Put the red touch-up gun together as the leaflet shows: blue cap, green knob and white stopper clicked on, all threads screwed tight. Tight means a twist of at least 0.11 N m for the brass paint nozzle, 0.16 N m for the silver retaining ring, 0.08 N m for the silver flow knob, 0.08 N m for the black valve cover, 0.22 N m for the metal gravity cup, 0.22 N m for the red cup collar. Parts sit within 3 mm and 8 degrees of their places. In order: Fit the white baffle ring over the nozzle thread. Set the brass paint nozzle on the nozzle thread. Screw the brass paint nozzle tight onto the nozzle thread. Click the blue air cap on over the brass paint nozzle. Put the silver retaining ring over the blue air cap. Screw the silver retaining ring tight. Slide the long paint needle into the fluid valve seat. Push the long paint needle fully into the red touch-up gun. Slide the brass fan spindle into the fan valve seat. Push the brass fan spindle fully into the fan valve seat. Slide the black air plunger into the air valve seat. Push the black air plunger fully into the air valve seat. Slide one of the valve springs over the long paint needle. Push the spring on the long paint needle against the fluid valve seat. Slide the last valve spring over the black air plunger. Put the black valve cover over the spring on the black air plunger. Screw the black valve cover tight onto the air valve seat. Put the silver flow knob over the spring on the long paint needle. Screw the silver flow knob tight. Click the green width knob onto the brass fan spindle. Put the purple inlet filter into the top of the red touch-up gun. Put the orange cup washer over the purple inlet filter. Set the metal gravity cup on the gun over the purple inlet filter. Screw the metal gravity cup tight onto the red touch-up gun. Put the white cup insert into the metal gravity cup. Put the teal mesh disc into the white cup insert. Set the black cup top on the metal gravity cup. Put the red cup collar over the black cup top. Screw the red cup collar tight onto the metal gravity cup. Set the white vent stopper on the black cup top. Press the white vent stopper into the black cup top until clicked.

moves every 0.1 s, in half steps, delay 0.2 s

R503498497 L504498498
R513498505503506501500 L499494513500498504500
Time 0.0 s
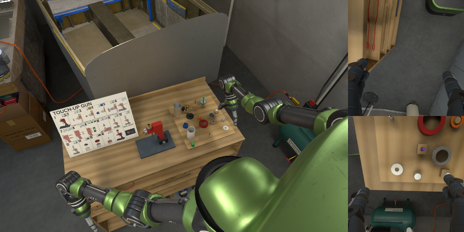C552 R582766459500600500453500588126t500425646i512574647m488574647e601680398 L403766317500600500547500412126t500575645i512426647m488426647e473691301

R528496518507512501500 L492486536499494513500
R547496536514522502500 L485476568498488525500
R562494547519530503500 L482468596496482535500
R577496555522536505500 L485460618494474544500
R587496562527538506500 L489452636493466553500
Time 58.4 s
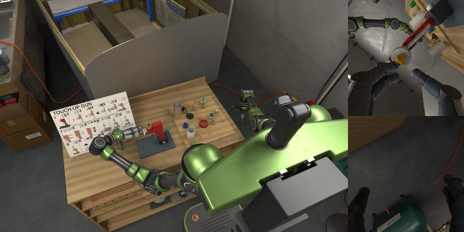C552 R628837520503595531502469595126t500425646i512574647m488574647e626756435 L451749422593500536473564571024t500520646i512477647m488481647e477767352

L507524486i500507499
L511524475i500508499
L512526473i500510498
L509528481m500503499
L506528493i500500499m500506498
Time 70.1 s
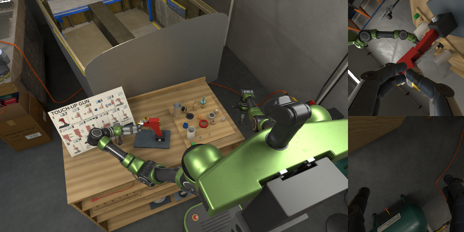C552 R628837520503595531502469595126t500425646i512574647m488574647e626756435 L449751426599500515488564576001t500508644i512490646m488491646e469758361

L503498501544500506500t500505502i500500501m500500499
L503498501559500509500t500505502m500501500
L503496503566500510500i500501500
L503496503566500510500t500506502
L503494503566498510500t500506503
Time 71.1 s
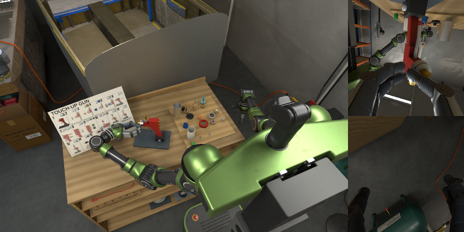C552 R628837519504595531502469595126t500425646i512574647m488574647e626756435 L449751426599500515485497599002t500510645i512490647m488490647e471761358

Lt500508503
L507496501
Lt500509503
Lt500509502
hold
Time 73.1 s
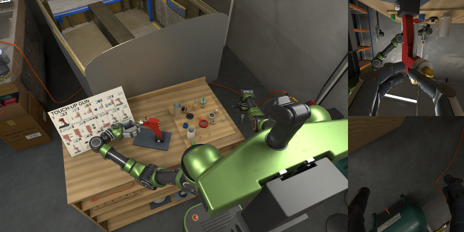C552 R627837520504595531502469595126t500425646i512574647m488574647e626756435 L448751427599500515485494599006t500513646i512490647m488490647e471761358

hold
Lt500503502
hold
L503498497498500501500
L499498494496500500500t500503501
L492500488493500499500
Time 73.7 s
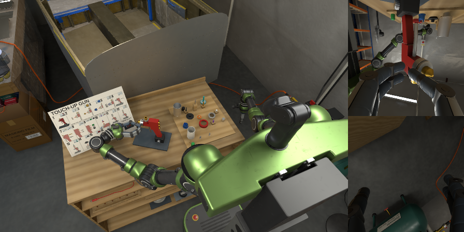C552 R628837520504595531502469595126t500425646i512574647m488574647e626756435 L448750427599500516484494599006t500513646i512490647m488490647e471761358

L487500486488500499500
L481500487486500498500t500499499
L478498490484500498500t500497499
L476498495481500497500
L476498495481500497500t500498499
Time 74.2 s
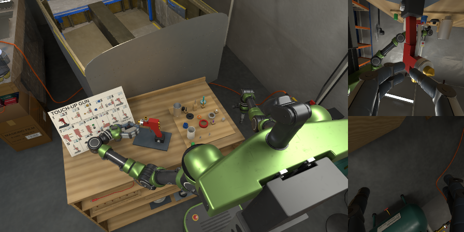C552 R628837520503595531502469595126t500425646i512574647m488574647e626756435 L446751425599500516484502599007t500514646i512490647m488490647e469760358

L477498497481500497500
L481498497484500498500
L484496498487500499500
L488498497488500499500
L492498497
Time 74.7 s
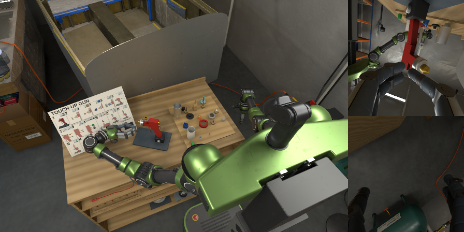C552 R628837520503595531502469595126t500425646i512574647m488574647e626756435 L441751424599500516485515598005t500512646i512490647m488490647e465756359

hold
hold
hold
L498498501498500501500t500503500i500497500m500496500
L492498501496500500500t500511500i500488500m500488500
L488498503491500500500t500519500i500480500m500480500
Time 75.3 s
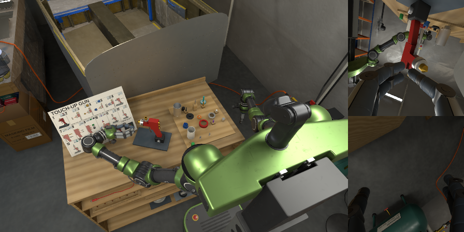C552 R628837520503595531502469595126t500425646i512574647m488574647e626757435 L439751424599500516485519597006t500512645i512490647m488490647e464755359

L485498505488502499500t500522500i500477500m500477500
L486496508488502499500
L490494513488502499500
L502494519491504500500
L511490526493508499500
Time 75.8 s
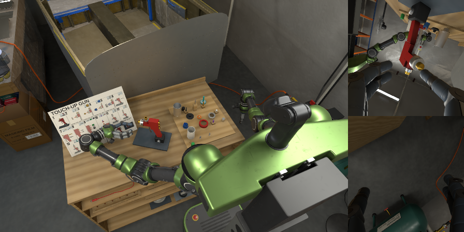C552 R628837520503595531502469595126t500425646i512574647m488574647e626757435 L436750426599500515486526596054t500536646i512465647m488465647e460751361

L519490529496508500500
L519488529496508500500
L520490524496508500500
L516490521
L514492518498506501500
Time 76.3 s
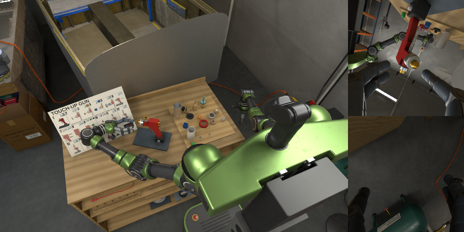C552 R628837520503595531502469595126t500425646i512574647m488574647e626757435 L439749432600500509491530595056t500537646i512464647m488464647e460747366

L513492514498504501500
L517494508
L521496504
L524498500
L524498500
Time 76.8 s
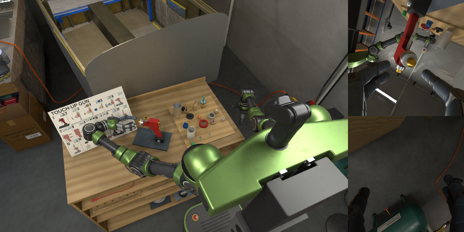C552 R628837520503595531502469595126t500425646i512574647m488574647e626757435 L442748435600501506494531595056t500537646i512464647m488464647e461747368

L525500498
L525498498
L525498498
L526498499
L524498500
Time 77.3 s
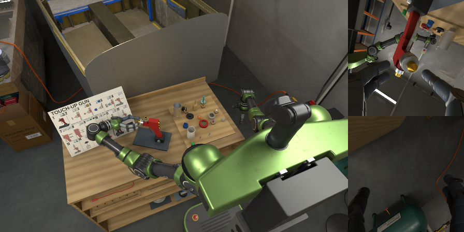C552 R628837520503595531502469595126t500425646i512574647m488574647e626757435 L447748435600501507494531595056t500537646i512464647m488464647e464751367

L524498500
L523498498
L525498498
L525500498
L523500498
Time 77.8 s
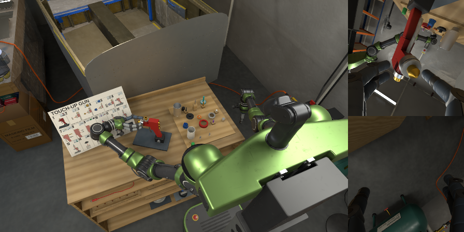C552 R628837520503595531502469595126t500425646i512574647m488574647e626757435 L451748435600501506494531595056t500537646i512464647m488464647e468755367

L517498499
hold
hold
hold
hold
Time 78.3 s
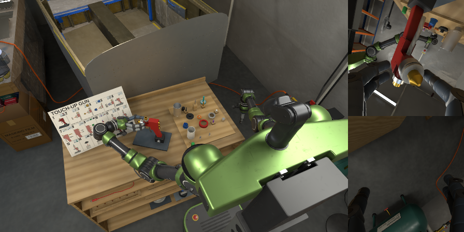C552 R628837520503595531502469595126t500425646i512574647m488574647e626757435 L454748435600500506494531595056t500537646i512464647m488464647e470757366

L500498496
L501500493502502499500
L500500491
L500500491
L499498487
L498498486500498500500
L499498483500494500500
L499498483
